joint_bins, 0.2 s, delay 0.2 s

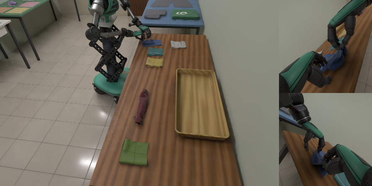R joints -9 59 -40 130 -28 -22 65, 353 -91 844, 41 29 -86, 71 49 50, 0, tips 15 44 121, 21 57 124, 4 57 124, -12 54 122, -28 55 109. L joints 20 45 -65 118 -13 -31 54, 390 2 817, 34 -28 -90, -69 57 -44, 43, tips 15 -18 124, 21 -76 125, 4 -76 125, -13 -77 122, -27 -79 110. Torso joints 301. Base. Camera 607 -1836 1680, -13 74 -66, 99 14 -3

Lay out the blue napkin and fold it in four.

128 128 128 128 128 128 128 0 128 128 128 128 128 128 128 128 128 128 128 128 128 128 128 135 123 123 126 137 124 122 100 128 128 128 128 129 128 128 129 128 128 129 128 128 130 128 128 128 128 128
